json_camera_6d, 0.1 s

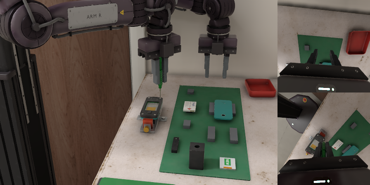R 60 -39 1010, 4 90 43, 86 -25 45, 13. L 240 -59 1120, 4 90 43, 98 5 -20, 42. Base. Camera 496, -4 -90 -42
{"right": {"position": [0.060, -0.039, 1.010], "rotation": [-0.510, -0.350, 0.786, 0.860, -0.246, 0.448], "gripper": 0.013}, "left": {"position": [0.240, -0.059, 1.120], "rotation": [0.199, -0.423, 0.884, 0.979, 0.053, -0.195], "gripper": 0.042}, "base": [0.000, 0.000, 0.000]}

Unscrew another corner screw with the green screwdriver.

{"right": {"position": [0.060, -0.037, 1.011], "rotation": [-0.871, -0.181, 0.456, 0.490, -0.387, 0.781], "gripper": 0.000}, "left": {"position": [0.240, -0.059, 1.120], "rotation": [0.200, -0.423, 0.884, 0.979, 0.053, -0.196], "gripper": 0.042}, "base": [0.000, 0.000, 0.000]}
